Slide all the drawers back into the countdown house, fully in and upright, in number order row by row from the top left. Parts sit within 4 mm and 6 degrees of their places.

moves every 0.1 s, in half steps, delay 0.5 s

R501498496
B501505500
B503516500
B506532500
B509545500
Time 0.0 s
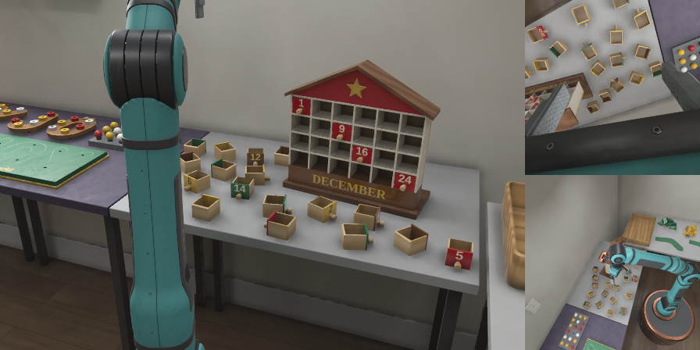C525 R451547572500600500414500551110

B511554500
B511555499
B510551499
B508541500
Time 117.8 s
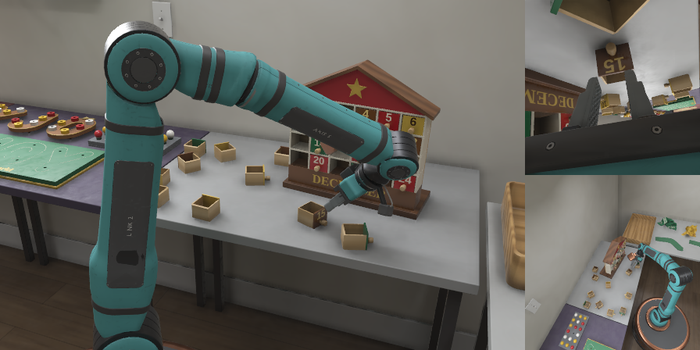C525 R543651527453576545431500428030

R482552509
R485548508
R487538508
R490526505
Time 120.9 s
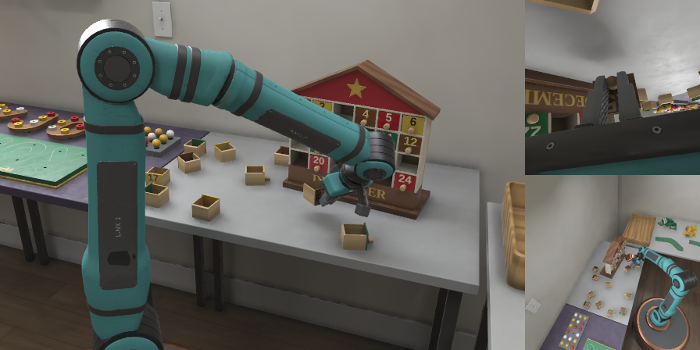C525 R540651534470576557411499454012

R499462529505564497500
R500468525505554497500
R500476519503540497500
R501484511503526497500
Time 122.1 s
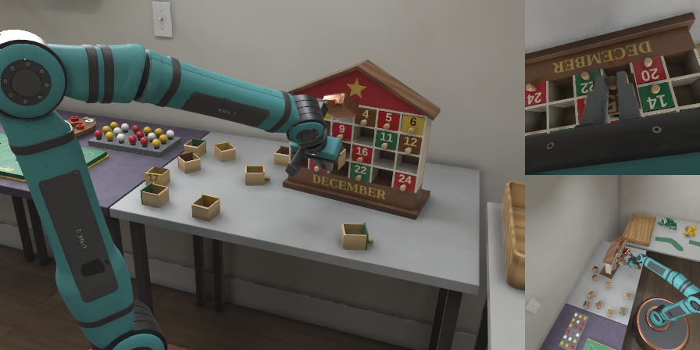C525 R541635547532574559412500548012

R521498545
R523498545505500497500
R521500545515500492500
R520500542525500487500
R521498540528500484500
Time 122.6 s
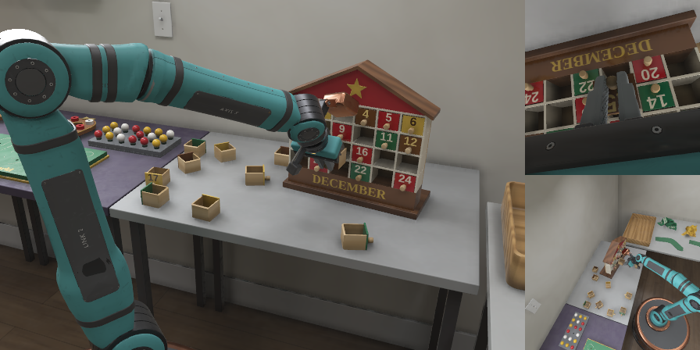C525 R543635551532574559412500547012

R518498535526500485500
R516498528521500488500
R510498520515500492500
R506496513512500495500
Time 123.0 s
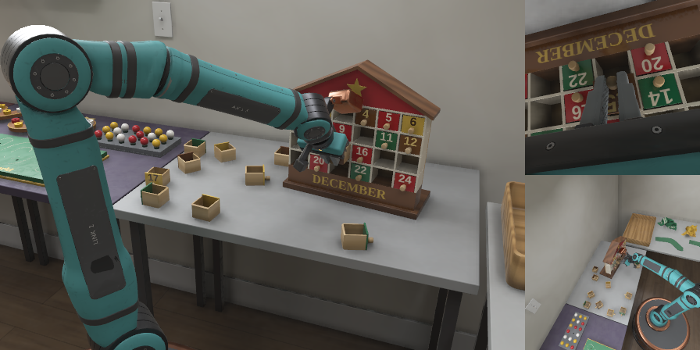C525 R547635558534570563412500547012

R503496509508500496500
R503496505
R501498503501500498517
R499496502
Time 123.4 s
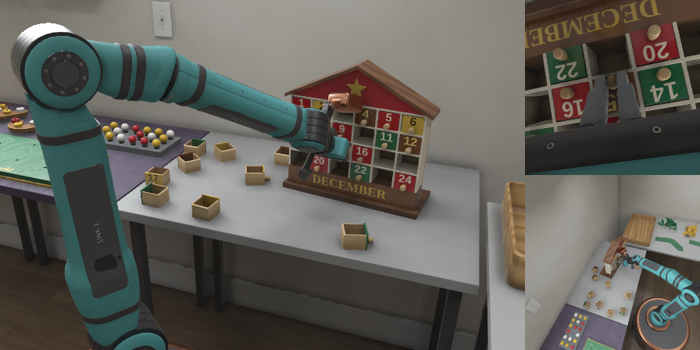C525 R551635565539556573412500548013

hold
hold
hold
hold
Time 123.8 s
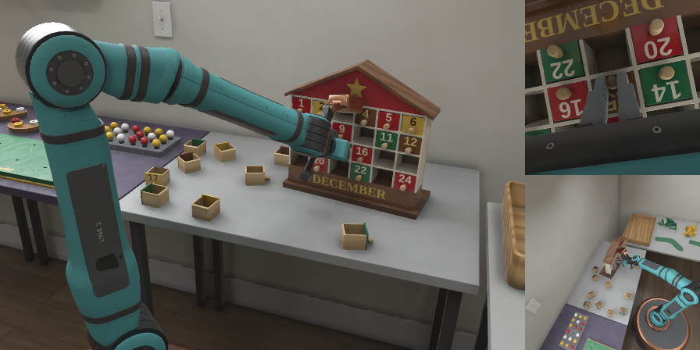C525 R551635566540553574412500548018

R486496479500498500500
R470492461499494502500
R441488448492478504500
R417492450483462507500
R401496460472446508500
R395500473468436509537
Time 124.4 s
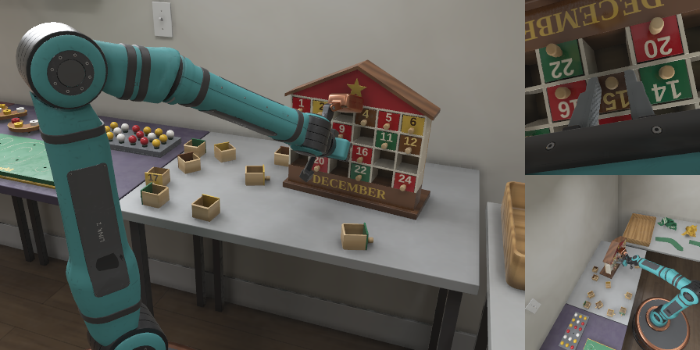C525 R551635566540553574412500548030

R397502482465432506500
R399504487466430502500
R402504492465430499500
R406504497466430495500
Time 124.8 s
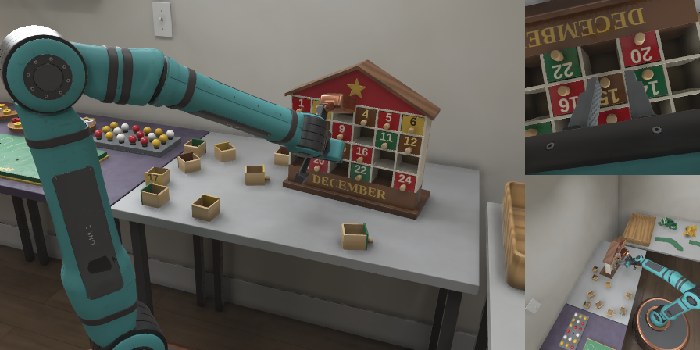C525 R540634558527559576406500533030

R414506506465432491500
R421510517466432487500
R431514532466432483500
R440518544466434481500
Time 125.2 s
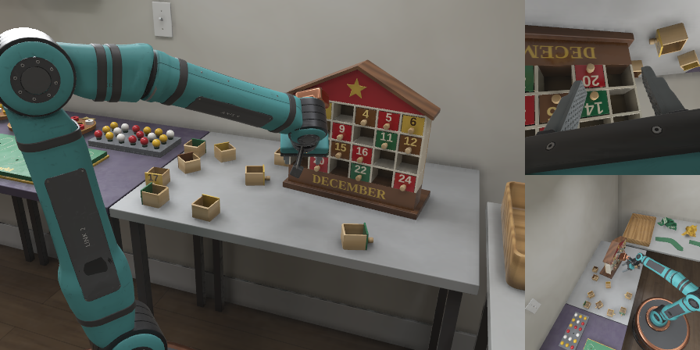C525 R522634555496574567400501492067

R449522555468434475500
R455522563471436472500
R461524569474436469500
R466524573479436466500
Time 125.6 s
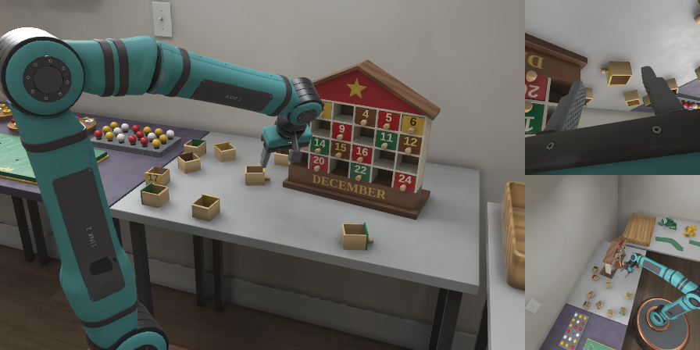C525 R507636556478588543413501451067

R473524578482436465500
R478526581487438462500
R486524582491440463500
R490524577494442465500
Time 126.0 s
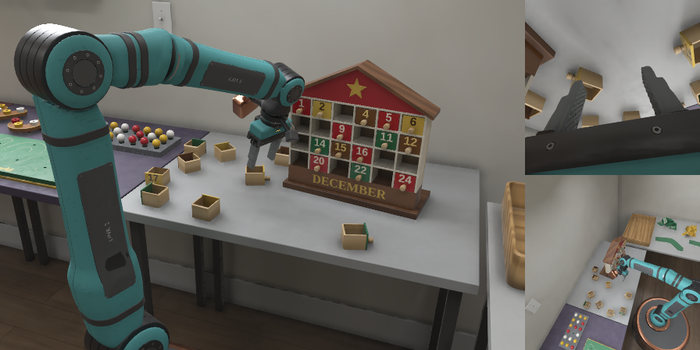C525 R499640565480596518436501423067

R495518561498454472500
R498512546500466481500
R501504523501482490500
hold
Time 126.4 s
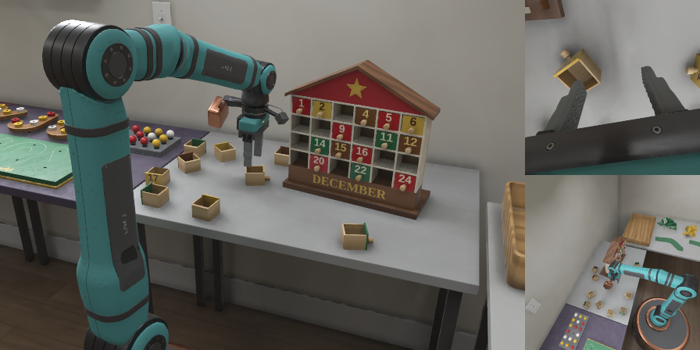C525 R494645579499600500472500404067

R500498500
hold
hold
hold
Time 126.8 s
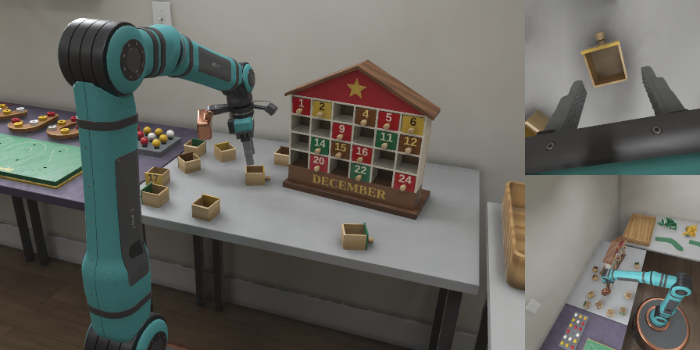C525 R493649592518598500504499400067

hold
R501498496
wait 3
R503516497500502500500
R507532498
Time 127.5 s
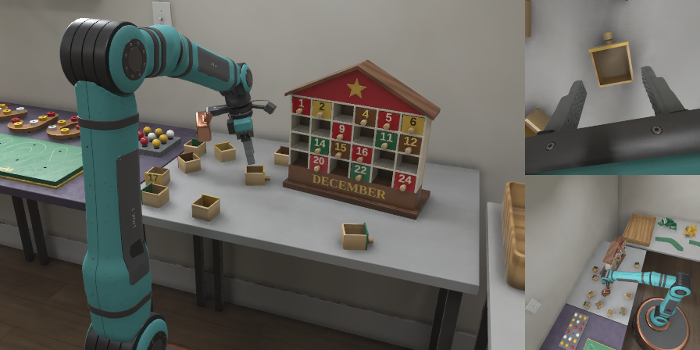C525 R493649593519598501506500400067

R509548499500504500500
R509550499
R509546499
R507536498
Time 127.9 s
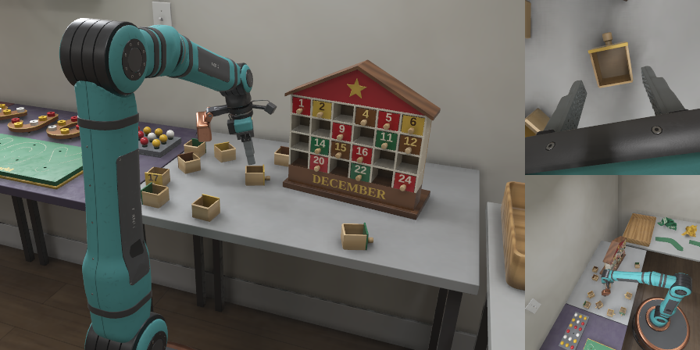C525 R493650592519598501505500400067

R505524497
R503514499
hold
hold
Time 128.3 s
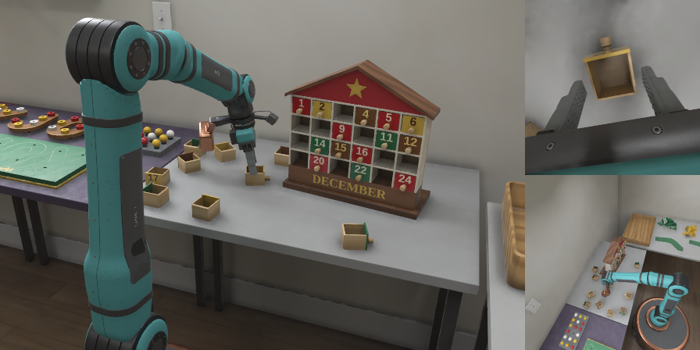C525 R495658593519598500504500400067

R499498497
R499498497502500501480
hold
hold
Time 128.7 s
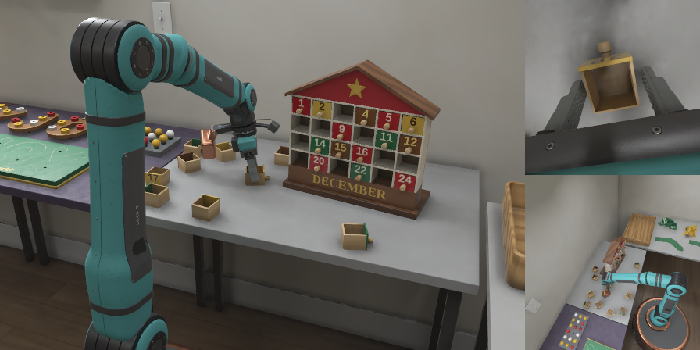C525 R496663593519598500504500400067

hold
hold
hold
R499478496500504500500
R501462490500510500500
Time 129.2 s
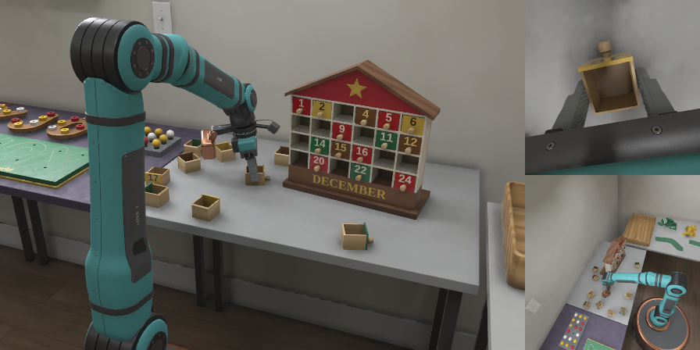C525 R496663592519598501504500400051

R503458472500524500500
R505472451500540500500
R507486433500558500500
R508492421500570500500
R510496417498574499500
R507502418498572499500
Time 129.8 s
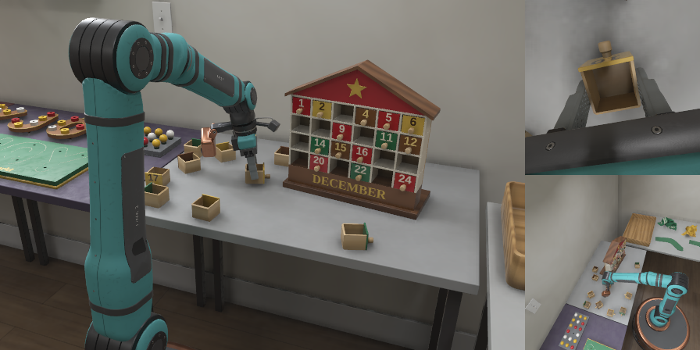C525 R496659592519598500500500400051

R507510433498560499500
R505522451500544500500
R503528472500524500500
R500528485500510500516
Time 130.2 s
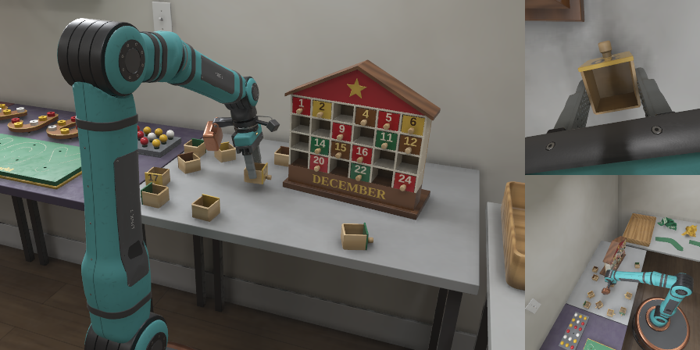C525 R497657582518598495469501405051

R499518496
R498508499
hold
hold
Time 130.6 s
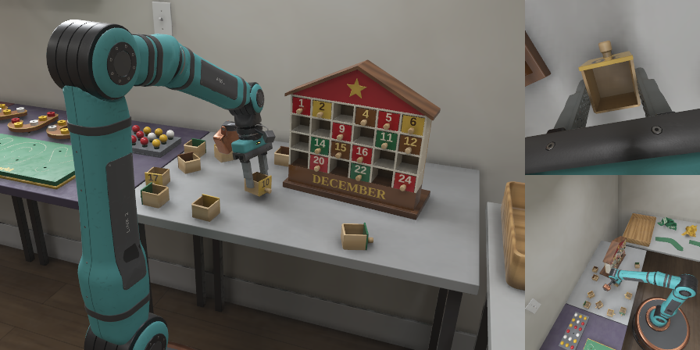C525 R498659568514598487433500426051

hold
R506476494
R512452487503500503500
R519424481513500512500
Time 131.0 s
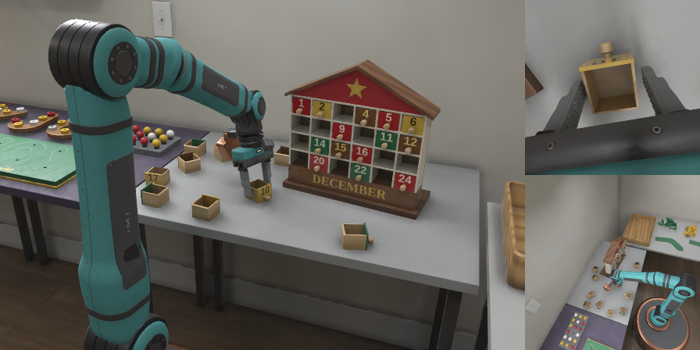C525 R498663567514598487431500427067

R518418476524500524500
R516446476533500536500
R514484475539500542463
R517510478544500548500
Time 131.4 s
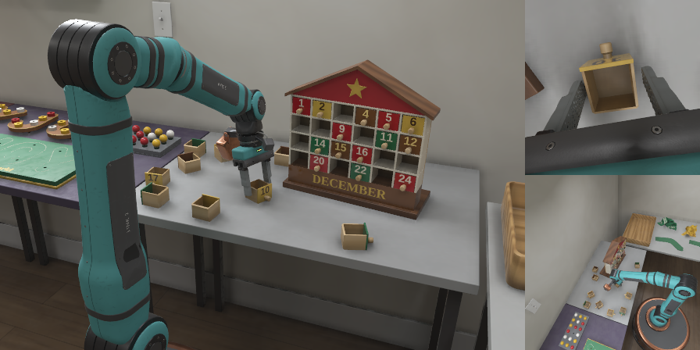C525 R499659567513598487431500427067

R521508479549500551500
R525502481551500552500
R523500482549502551500
R519500487538502539500
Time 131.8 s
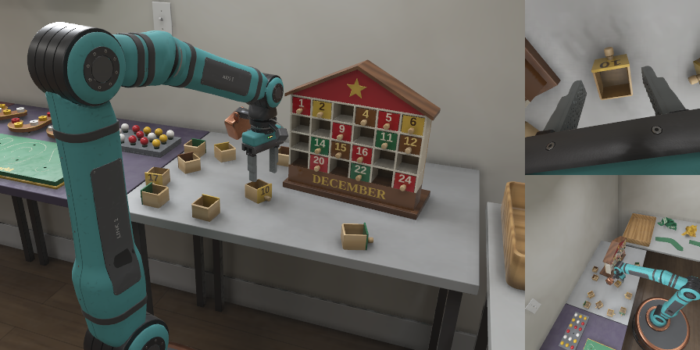C525 R502649563494600505432500427064

R511498491526500529500
R504496495514500515500
hold
R498498499502500501500
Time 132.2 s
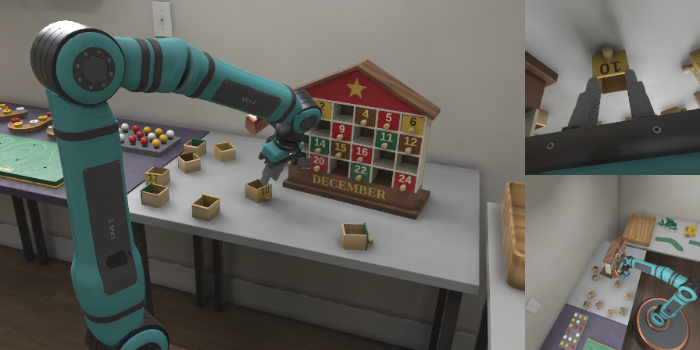C525 R506651559467589531432500427030

hold
hold
R492516504500502500500
R489534507500506500500
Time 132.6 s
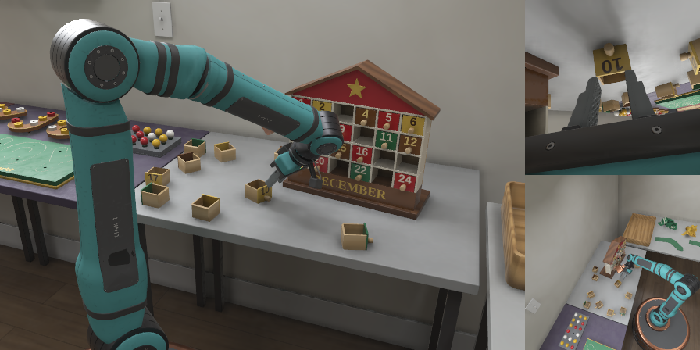C525 R508651558452575545431500427030

R484552510500508500500
R486554510
R486548510500504500500
R489540509
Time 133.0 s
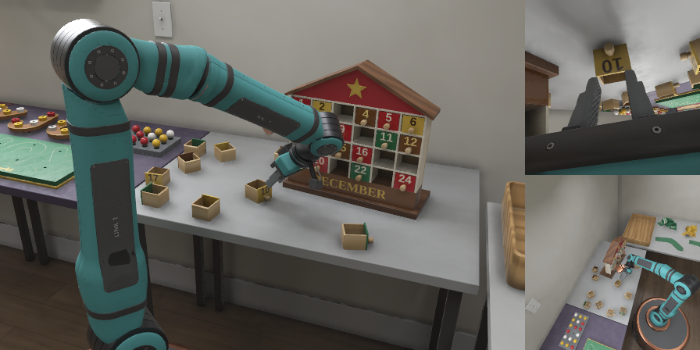C525 R508651558452575545431500427030

R492526506
R495516503
hold
hold
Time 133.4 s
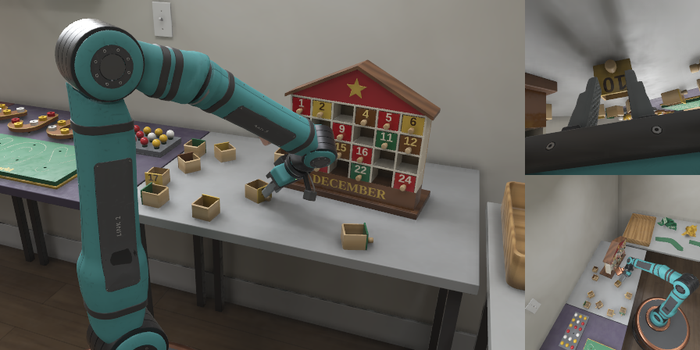C525 R506661560454575547428500430030

R498498499
R498498499500500500479
hold
hold
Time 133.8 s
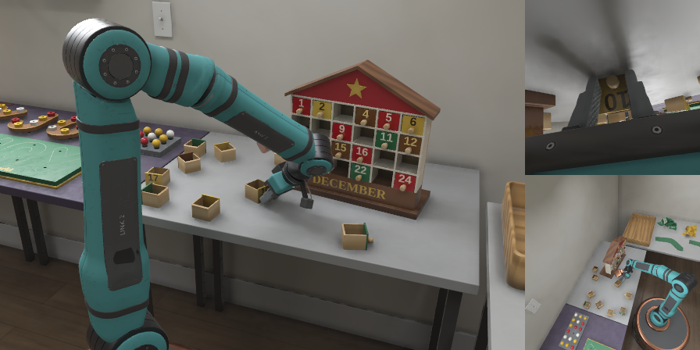C525 R505665561454575547428500430030

hold
hold
hold
hold
hold
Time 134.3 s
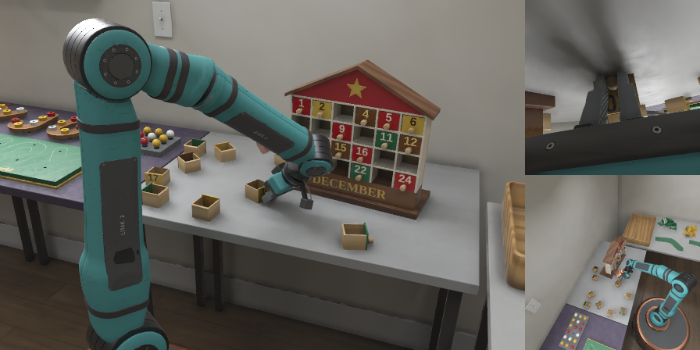C525 R505665561454575547428500430013

R496498501
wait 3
R504474495500502500500
R510448488500506500500
R524422470500524500500
R542412453500546500500
R566412445500564500500
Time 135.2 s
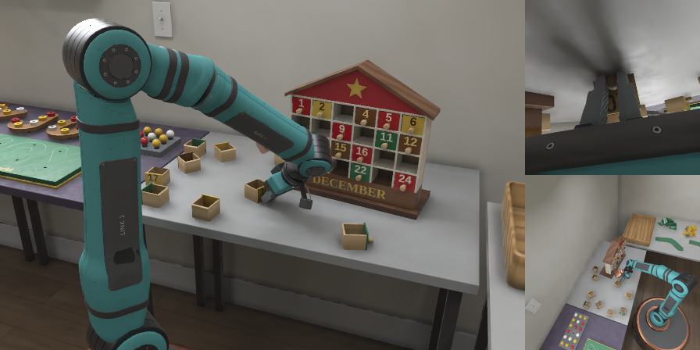C525 R504665561454575547428500430013

R584418447501572498500
R599424454503576499500
R604428458503578499500
R608428459504578499500
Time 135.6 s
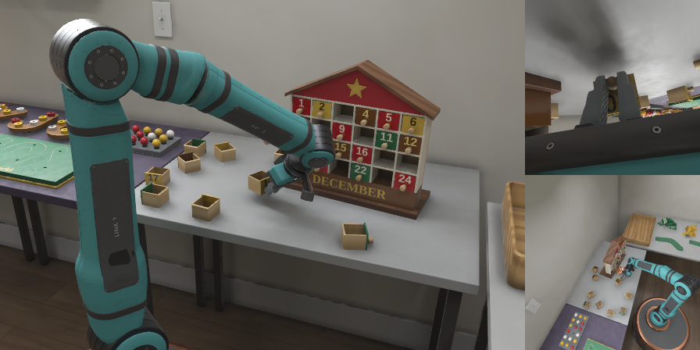C525 R509654557460575553419499441013

R611426462505578497500
R612428466505576497500
R610432472504572495500
R590446481504558495500
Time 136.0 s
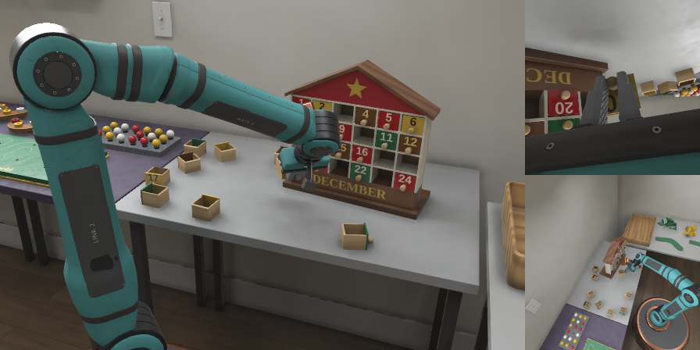C525 R523641549484575565403499477013

R565460487503542497500
R535478494503524497500
R515490499501510498500
hold
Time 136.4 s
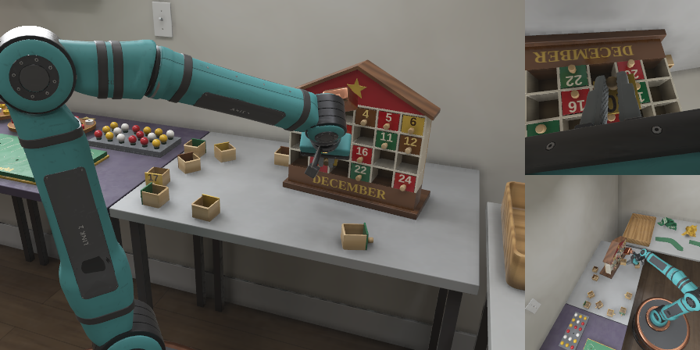C525 R545627542520573566405499530013

hold
hold
R506498514
R514498530
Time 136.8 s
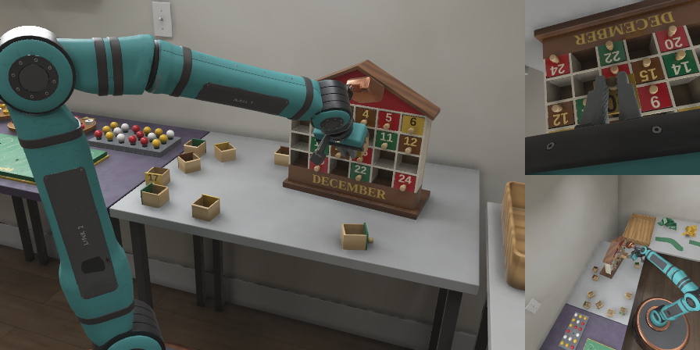C525 R554623540533571562412500547013

R522498543
R525498546503500499500
R523498547512500495500
R521496545520500490500
R519496540526500485500
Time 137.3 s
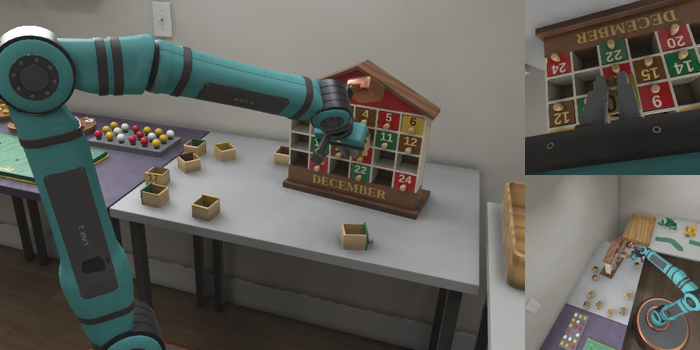C525 R555622541533571562412500548013

R518496535526500485500
R516496530523500488500
R513496525518500491500
R509496518513500492500
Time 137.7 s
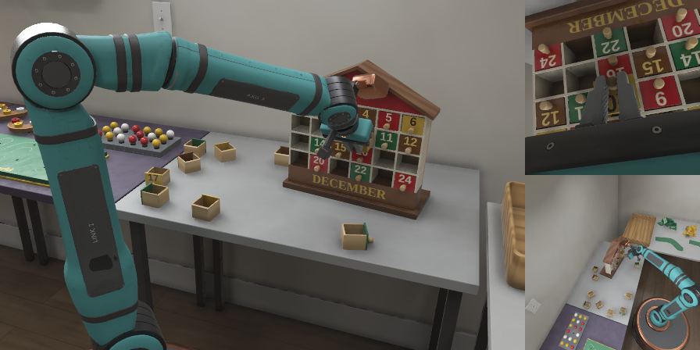C525 R559623549534570563412500548013

R505496512510500495500
R502498507
R501498504503500499517
hold
